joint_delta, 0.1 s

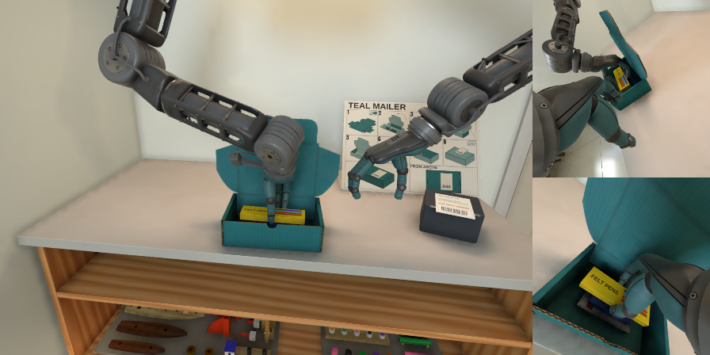R joints 13 23 -80 94 -128 87 67, 105 -53 54, 1 0 -100, -100 -5 -1, 38, tips 16 17 125, 21 70 126, 4 70 125, -13 70 121. L joints 7 71 -83 125 40 -19 -30, 118 172 129, 0 -3 -100, -3 100 -3, 75, tips 15 -2 125, 21 -92 126, 4 -92 126, -13 -92 122. Torso joints 602. Base. Camera 738 14 387, -92 -12 -36, -14 99 2

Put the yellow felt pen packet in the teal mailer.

R500502500503500501501504t500497500i500503500m500503500r500504500 L585523401498649560331502t500501500i500499500m500499500r500499500 B500500500
